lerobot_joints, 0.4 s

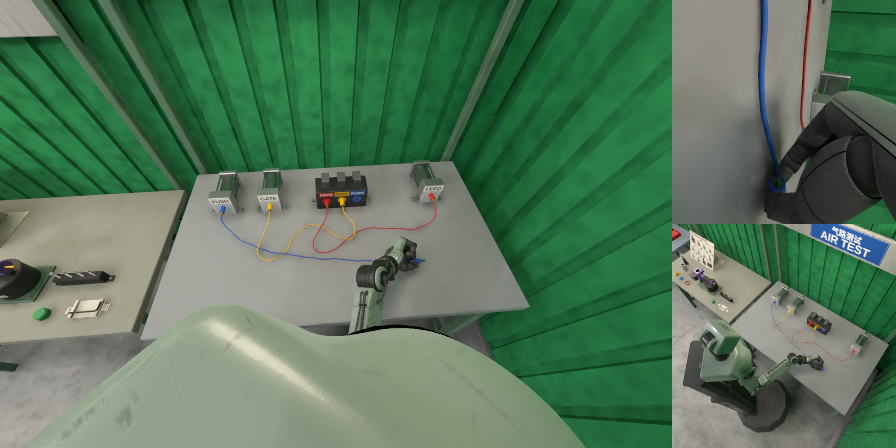R joints -32 -9 112 -39 -51 -23, 559 126 15, 58 -58 -57, 70 71 0, 3, tips 20 41 148, 21 72 150, 8 53 86, -14 49 76. Torso joints 670. Base. Head 43 54. Camera 83 50 790, 42 40 -81, 68 -73 0
{"j1.pos": -31.5, "j2.pos": -9.3, "j3.pos": 111.7, "j4.pos": -39.2, "j5.pos": -51.4, "j6.pos": -23.2, "grip.pos": 2, "thumb_x.pos": 19.6, "thumb_y.pos": 40.7, "thumb_z.pos": 148.0, "index_x.pos": 21.1, "index_y.pos": 72.2, "index_z.pos": 150.1, "middle_x.pos": 8.0, "middle_y.pos": 53.0, "middle_z.pos": 86.4, "ring_x.pos": -13.5, "ring_y.pos": 48.5, "ring_z.pos": 76.2, "t1.pos": 669.8, "forward.pos": 0.0, "left.pos": 0.0, "turn_left.pos": 0.0, "pan.pos": 43.2, "tilt.pos": 54.4}

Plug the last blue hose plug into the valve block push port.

{"j1.pos": -30.1, "j2.pos": -9.8, "j3.pos": 117.8, "j4.pos": -29.8, "j5.pos": -52.2, "j6.pos": -34.6, "grip.pos": 0, "thumb_x.pos": 20.4, "thumb_y.pos": 48.4, "thumb_z.pos": 146.1, "index_x.pos": 22.7, "index_y.pos": 63.5, "index_z.pos": 147.3, "middle_x.pos": 8.0, "middle_y.pos": 53.1, "middle_z.pos": 80.4, "ring_x.pos": -13.5, "ring_y.pos": 49.6, "ring_z.pos": 71.4, "t1.pos": 669.7, "forward.pos": 0.0, "left.pos": 0.0, "turn_left.pos": 0.0, "pan.pos": 43.2, "tilt.pos": 54.4}
